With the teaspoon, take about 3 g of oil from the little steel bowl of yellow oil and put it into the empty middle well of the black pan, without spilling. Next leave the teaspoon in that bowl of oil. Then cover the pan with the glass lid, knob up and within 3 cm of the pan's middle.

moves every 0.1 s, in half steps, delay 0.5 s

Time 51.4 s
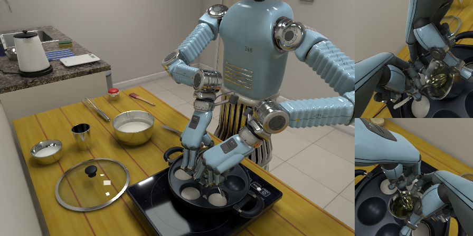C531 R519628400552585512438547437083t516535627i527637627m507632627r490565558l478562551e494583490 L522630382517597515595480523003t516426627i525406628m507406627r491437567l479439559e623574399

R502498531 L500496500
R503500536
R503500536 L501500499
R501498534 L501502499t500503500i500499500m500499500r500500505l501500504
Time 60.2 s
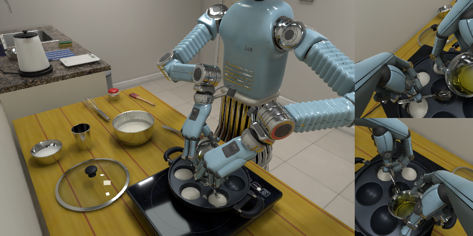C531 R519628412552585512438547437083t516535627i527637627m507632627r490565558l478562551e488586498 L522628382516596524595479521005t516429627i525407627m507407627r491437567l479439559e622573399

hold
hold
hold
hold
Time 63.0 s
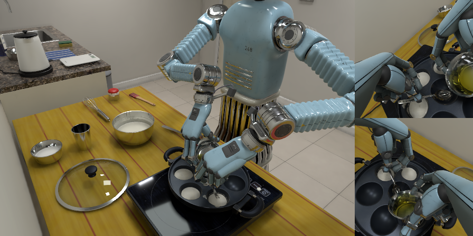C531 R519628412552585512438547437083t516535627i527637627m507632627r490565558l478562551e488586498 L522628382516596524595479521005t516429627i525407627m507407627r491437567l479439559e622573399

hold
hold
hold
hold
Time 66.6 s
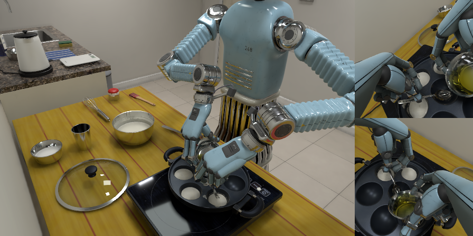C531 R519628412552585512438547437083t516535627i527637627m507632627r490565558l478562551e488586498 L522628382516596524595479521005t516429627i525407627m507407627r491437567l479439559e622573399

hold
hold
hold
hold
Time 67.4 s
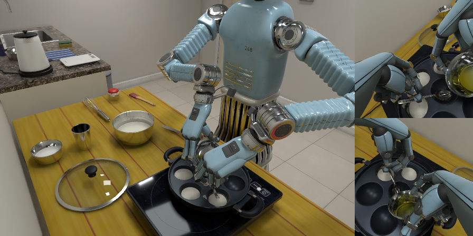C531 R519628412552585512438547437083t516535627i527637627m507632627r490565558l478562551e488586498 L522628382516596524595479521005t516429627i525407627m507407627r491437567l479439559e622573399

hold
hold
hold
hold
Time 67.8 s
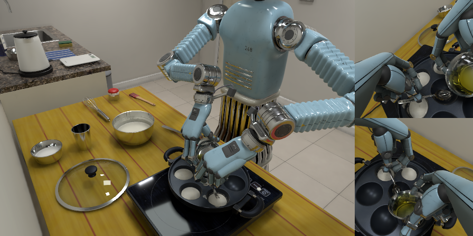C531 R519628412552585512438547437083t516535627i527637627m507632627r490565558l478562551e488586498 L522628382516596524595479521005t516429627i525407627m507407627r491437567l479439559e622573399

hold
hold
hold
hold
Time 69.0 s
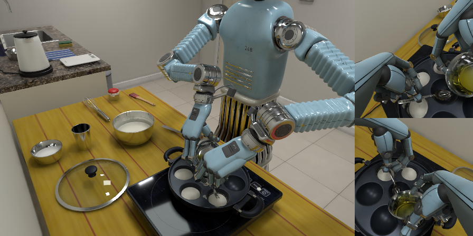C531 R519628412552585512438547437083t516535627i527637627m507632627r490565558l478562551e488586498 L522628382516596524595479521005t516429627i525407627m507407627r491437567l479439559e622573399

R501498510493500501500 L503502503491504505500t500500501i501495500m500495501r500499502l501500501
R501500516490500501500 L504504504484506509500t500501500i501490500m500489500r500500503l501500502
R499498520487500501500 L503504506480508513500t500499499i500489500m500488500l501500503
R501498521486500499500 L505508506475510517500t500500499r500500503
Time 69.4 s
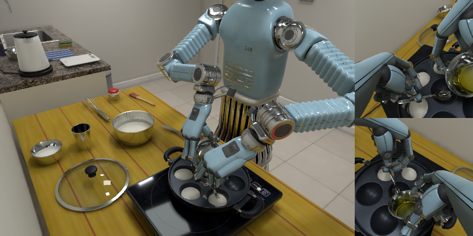C531 R519628412552585512438547437083t516535627i527637627m507632627r490565558l478562551e488586498 L522628382516596524595479521005t516429627i525407627m507407627r491437567l479439559e622573399

R502498520486500499500 L507508507474510519500t501497498l501500502
R502498517489500500500 L508508506474510519500
R502498511494500500500 L507508505472512517500t500501500
R500500506497500500500 L505512506472512517500
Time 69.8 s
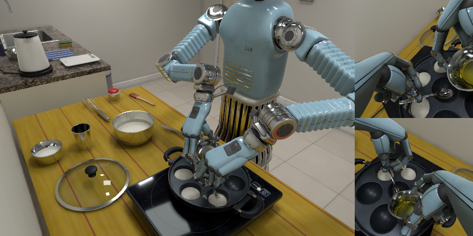C531 R519628415551586505437541433083t516535627i527637627m507632627r490565558l478562551e486589504 L522629382509599510598490518016t516429627i526396628m507396627r491437570l479439561e626574401

L507512507475510517500t500502500
L508510506475510517500
L507508505477510516500
L504506504483506511500
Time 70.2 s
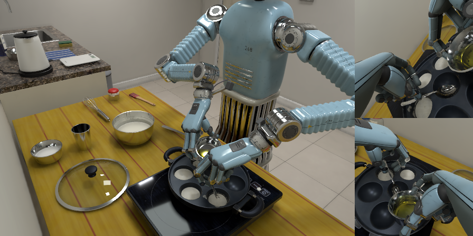C531 R520628417551586498437536431083t516535627i527637627m507632627r490565558l478562551e485593510 L523631382495599489599506510016t516427626i525394628m507394627r491437572l480439563e634576405

L503506503490504507500
hold
L500500500
hold
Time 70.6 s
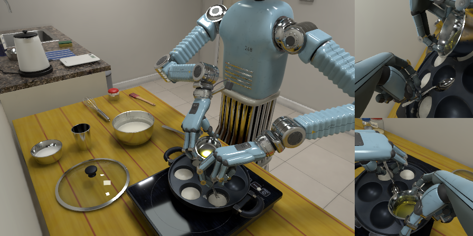C531 R520628417551586498438536431083t516535627i527637627m507632627r490565558l478562551e485593510 L524633382482595474598519501017t516428626i525394628m507394627r491437572l480439563e639579410

hold
hold
hold
hold
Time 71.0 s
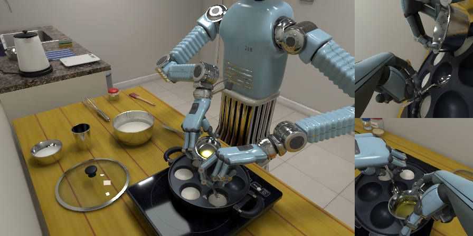C531 R520628417551586498438536431083t516535627i527637627m507632627r490565558l478562551e485593510 L524634382479593470598522498017t516428626i525394628m507394627r491437572l480439563e640580411

hold
hold
hold
hold
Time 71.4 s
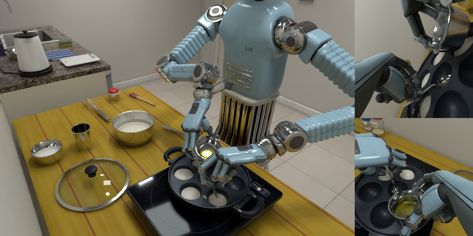C531 R520628417551586498438536431083t516535627i527637627m507632627r490565558l478562551e485593510 L524634382479593470598522498017t516428626i525394628m507394627r491437572l480439563e640580411

L497502500500500497500
L496504498500498494500
L494508497500496489500
L494512497501496486500
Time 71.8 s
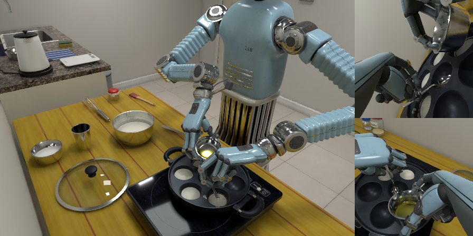C531 R520628417551586498438536431083t516535627i527637627m507632627r490565558l478562551e485593510 L524634382479593470598522498017t516428626i525394628m507394627r491437572l480439563e640580411

L494512497500496492500
L496510496500498494500
L499508499
L499506499500500500500
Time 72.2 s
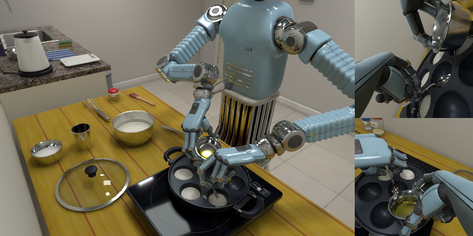C531 R520628417551586498438536431083t516535627i527637627m507632627r490565558l478562551e485593510 L523635381485594470599515500017t516428626i525394628m507394627r491437572l480439563e639582411

hold
hold
hold
hold
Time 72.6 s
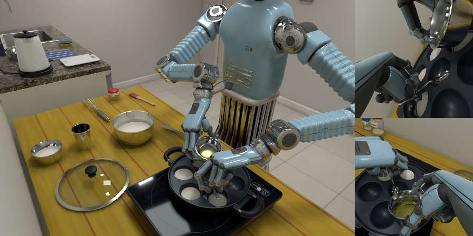C531 R520628417551586498438536431083t516535627i527637627m507632627r490565558l478562551e485593510 L523638381489595470599512501017t516428626i525394628m507394627r491437572l480439563e636584410

hold
hold
Li501500500
hold
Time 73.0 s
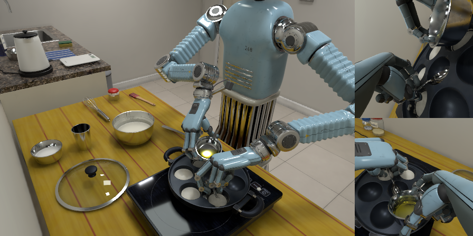C531 R520628417551586498438536431083t516535627i527637627m507632627r490565558l478562551e485593510 L523638381489595470599512501017t516428626i525394627m507394627r491437572l480439563e636584410

hold
hold
hold
hold
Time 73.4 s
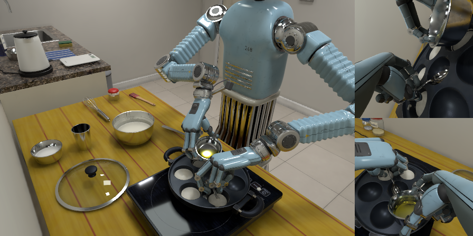C531 R520628417551586498438536431083t516535627i527637627m507632627r490565558l478562551e485593510 L523638381489595470599512502017t516428626i526394627m507394627r491437572l480439563e636584410

Li499500500
Lt500494500i499506500m500505500
hold
Li500505500m500505500
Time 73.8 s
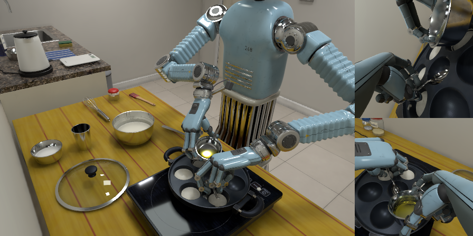C531 R520628417551586498438536431083t516535627i527637627m507632627r490565558l478562551e485593510 L523638381489595470599512502017t516428626i526394627m507394627r491437572l480439563e636584410

Lt500497500i500505500m500505500
L499498501t500502500i500505500m500505500
Lt500507501i500499500m500506500
Lt500504501i500499500m500500499r500500499l500500499
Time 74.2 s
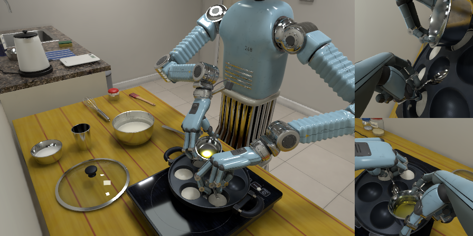C531 R520628417551586498438536431083t516535627i527637627m507632627r490565558l478562551e485593510 L523638381489595470599512502009t516424626i525399627m507398627r491437572l480439563e636584410

Li500499500r499500497l500500497
Lt500497499i500505500m500502500r500500496
Ll501500497
L499500501t500492499i500504500r500499503l501500502
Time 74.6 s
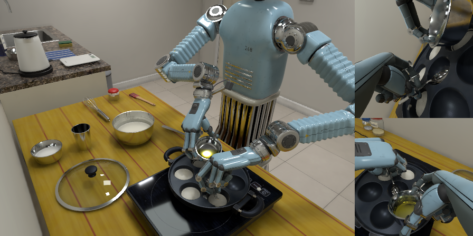C531 R520628417551586498438536431083t516535627i527637627m507632627r490565558l478562551e485593510 L522638381489595470599512502007t516427627i526402627m507404628r491437572l480439563e636585410

Lt500496499i500500499m500500499r499499503
Lr499500500l501500500
Lm499501499r500500497l501500497
Lr500500496
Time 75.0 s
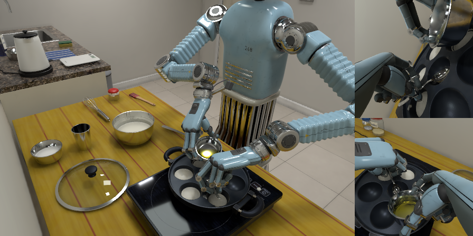C531 R520628417551586498438536431083t516535627i527637627m507632627r490565558l478562551e485593510 L522638381489595470599512501004t516426627i526405628m507405627r491438568l479439559e636585410

Ll501500498
hold
hold
L500498500i499502500r500499498l501500499
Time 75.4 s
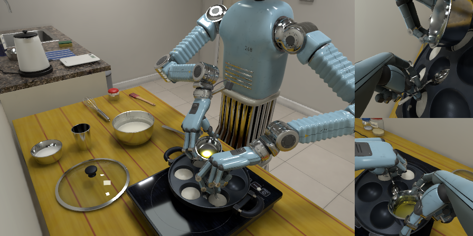C531 R520628417551586498438536431083t516535627i527637627m507632627r490565558l478562551e485593510 L522638381489595470599512501004t516424626i526404627m507404627r490437569l479439560e636585410

L500496500
L500494500
L500492503
L500490503497500500500
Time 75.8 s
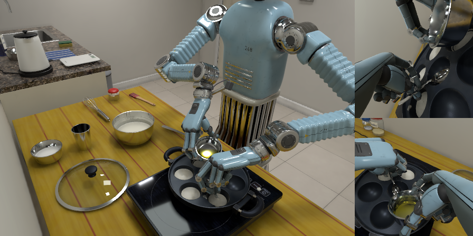C531 R520628417551586498438536431083t516535627i527637627m507632627r490565558l478562551e485593510 L522638381489595470599512501004t516424626i526403627m506404627r491437567l479439558e636585410

L500490503493498498500
L498488504490496498500
L497484503486496499500
L498484504483496499500
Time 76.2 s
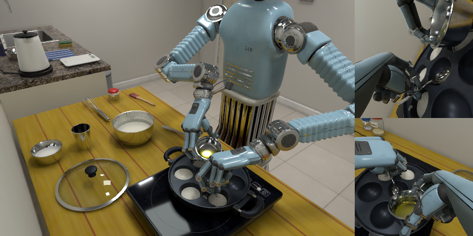C531 R520628417551586498438536431083t516535627i527637627m507632627r490565558l478562551e485593510 L522637381489595470599512501004t516424626i525404627m506404627r491437566l480439558e636584410

L498484504483494499500
L497484503485494498500
L497486503486496497500
L499490501490496498500
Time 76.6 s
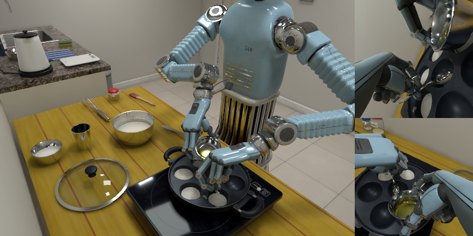C531 R520628417551586498438536431083t516535627i527637627m507632627r490565558l478562551e485593510 L522633381491592461599511503004t516424626i525404627m506404627r491437566l480439558e636588412

L499494501494498500500
hold
hold
hold
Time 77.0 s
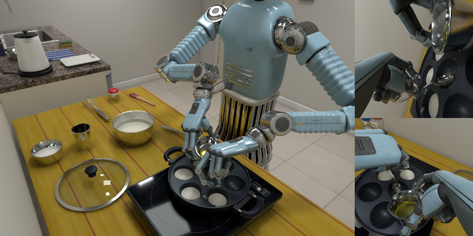C531 R520628417551586498438536431083t516535627i527637627m507632627r490565558l478562551e485593510 L522630381494587451599510506004t516424626i525404627m506404627r491437566l480439558e636594416

hold
hold
hold
hold
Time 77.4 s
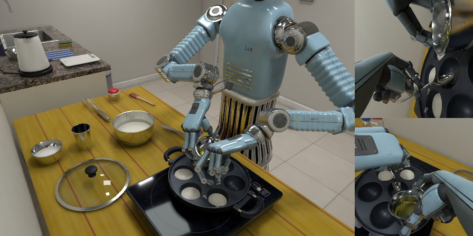C531 R520628417551586498438536431083t516535627i527637627m507632627r490565558l478562551e485593510 L521630381494586450599510506004t516424626i525404627m506404627r491437566l480439558e635595417

hold
hold
hold
hold
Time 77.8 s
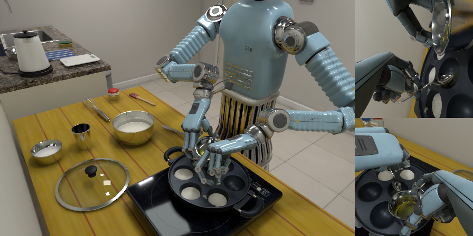C531 R520628417551586498438536431083t516535627i527637627m507632627r490565558l478562551e485593510 L522630381494586450599510506004t516424626i525404627m506404627r491437566l480439558e635595417

hold
hold
hold
hold
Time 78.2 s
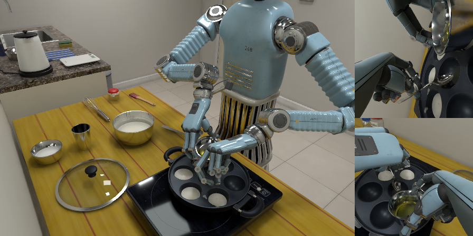C531 R520628417551586498438536431083t516535627i527637627m507632627r490565558l478562551e485593510 L522630381494586450599510506004t516424626i525404627m506404627r491437566l480439558e635595417

L503500500501500501500
L504502499506498503500
L507506496511496503500
L509510495517496504500
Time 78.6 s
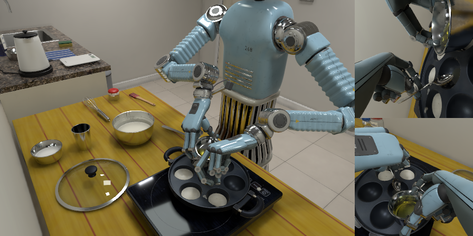C531 R520628417551586498438536431083t516535627i527637627m507632627r490565558l478562551e485593510 L522630381494586450599510506004t516424626i525404627m506404627r491437566l480439558e635595417

L510510493518496505500
L509510495518496505500
L507510496518494505500
L507510499517494504500
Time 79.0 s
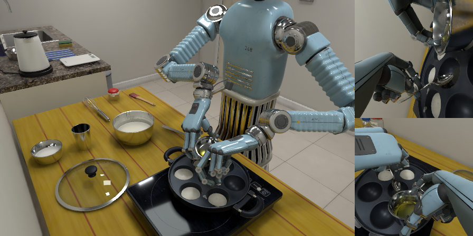C531 R520628417551586498438536431083t516535627i527637627m507632627r490565558l478562551e485593510 L523631380493589455599512508004t516424626i525404627m506404627r491437566l480439558e636594417

L506510500515494505500
L503510503515494505500
L503510503515494505500
L501510501513496505500
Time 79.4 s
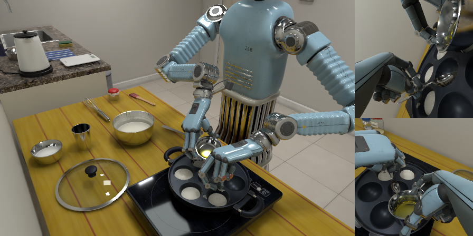C531 R520628417551586498438536431083t516535627i527637627m507632627r490565558l478562551e485593510 L524634380491594468598514514004t516424626i525404627m506404627r491437566l480439558e638592416

L501508501508496503500
L501504501507498502500
hold
hold
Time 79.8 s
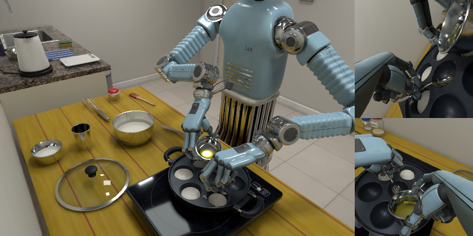C531 R520628417551586498438536431083t516535627i527637627m507632627r490565558l478562551e485593510 L525636381489597477597515519003t516424626i525404627m506404627r491437566l480439558e638592417

hold
hold
hold
hold
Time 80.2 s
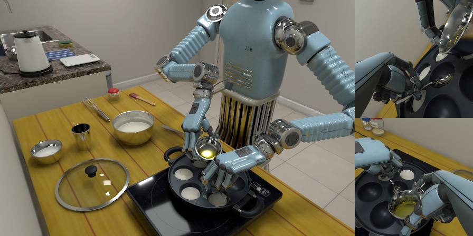C531 R520628417551586498438536431083t516535627i527637627m507632627r490565558l478562551e485593510 L525637381488598483596516522003t516424626i525404627m506404627r491437566l480439558e639592417

hold
hold
hold
hold
